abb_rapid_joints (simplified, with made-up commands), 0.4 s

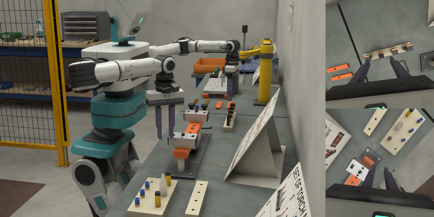R joints 120 67 -110 128 -76 89 114, 346 -271 160, 0 1 -100, -82 -57 0, 32. L joints 98 68 -93 90 -87 94 20, 470 428 137, 0 0 -100, -3 -100 0, 75. Torso joints 350. Base. Camera 774 -1536 649, -31 91 -28, 95 32 -1
T_ROB_R: MoveAbsJ [120.3,67.0,-110.4,127.7,-76.0,88.8,114.1], v10, fine, tool0;
T_ROB_R: g_MoveTo 31.9;
T_ROB_L: MoveAbsJ [97.7,67.9,-92.7,89.8,-87.2,94.2,20.4], v10, fine, tool0;
T_ROB_L: g_MoveTo 74.8;
Set_torso [350.2];
Set_base [0.0,0.0,0.0];

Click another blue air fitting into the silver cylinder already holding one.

T_ROB_R: MoveAbsJ [118.8,83.7,-110.8,123.7,-83.1,95.0,95.3], v300, fine, tool0;
T_ROB_L: MoveAbsJ [97.7,67.9,-92.8,89.8,-87.3,94.2,20.4], v10, fine, tool0;
Set_base [0.0,0.1,0.0];
